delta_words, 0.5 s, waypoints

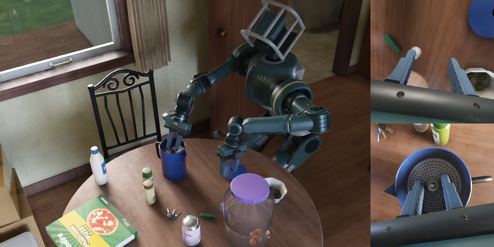R -113 1163 1395, -29 86 -42, -82 0 57, 31. L 117 1179 1251, -14 98 -12, 84 18 51, 55. Base. Camera 1317, -3 60 80, 100 5 0

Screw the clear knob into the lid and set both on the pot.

R right 2 up 45 away 10 cw 1 L left 7 down 13 near 20 tipaway 2 tipright 2 B500500500
